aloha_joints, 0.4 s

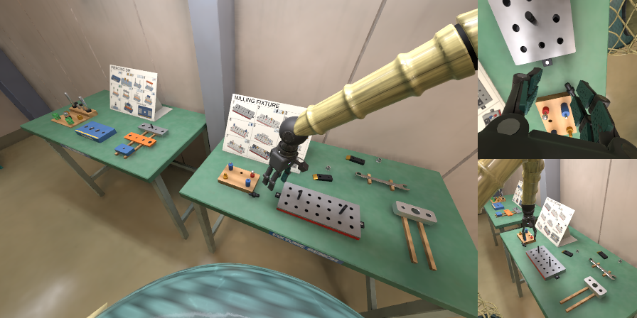R joints 135 16 37 122 -54 -37 16, 584 -12 965, -2 10 -99, -78 62 8, 61. Torso joints 652. Base. Camera 130 19 1503, 69 17 -70, 24 -97 0
[2.360, 0.276, 0.645, 2.127, -0.949, -0.652, 0.274, 0.54, 0.652, 0.000, 0.000, 0.000]

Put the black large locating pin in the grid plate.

[2.378, 0.166, 0.596, 2.150, -0.765, -0.456, 0.724, 0.54, 0.651, 0.000, 0.000, 0.000]
